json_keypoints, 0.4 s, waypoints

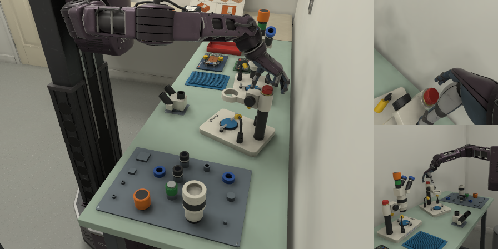R 625 -75 212, 0 0 -100, 100 6 0, 78, tips 13 -6 104, 20 84 106, 5 84 105, -8 34 55, -19 34 49. Base. Camera 619 -914 651, -23 78 -59, 96 29 0
{"arm": {"points": [625.6, -74.7, 331.7, 576.3, -77.9, 211.9, 674.4, -72.2, 211.6], "thumb": [12.6, -6.4, 104.4], "index": [19.8, 84.5, 105.6], "middle": [5.3, 84.5, 105.4], "ring": [-8.4, 34.1, 55.2], "little": [-18.6, 33.6, 49.2]}, "base": [0.0, 0.0, 0.000]}

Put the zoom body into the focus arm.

{"arm": {"points": [625.6, -74.9, 387.1, 576.0, -74.5, 267.3, 674.3, -74.7, 267.0], "thumb": [12.7, -6.3, 104.4], "index": [19.8, 84.4, 105.6], "middle": [5.2, 84.7, 105.4], "ring": [-8.4, 34.1, 55.3], "little": [-18.4, 33.6, 49.2]}, "base": [-0.1, 0.0, 0.000]}
